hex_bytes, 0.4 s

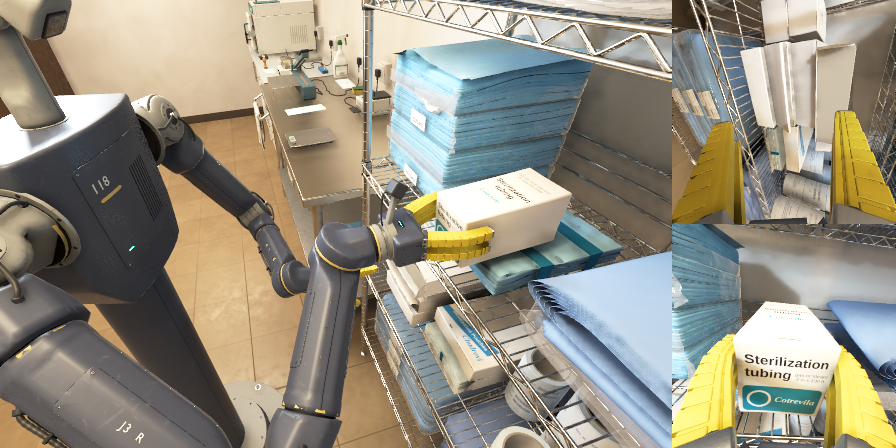R 217 362 469, 96 -6 26, 26 0 -97, 93. L 60 755 681, 88 39 26, 38 -92 10, 110. Camera 1547, -3 61 79, 100 4 0

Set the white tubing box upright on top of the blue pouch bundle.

7E380BC2B7EA6CF7FB3E1800800800800800800006
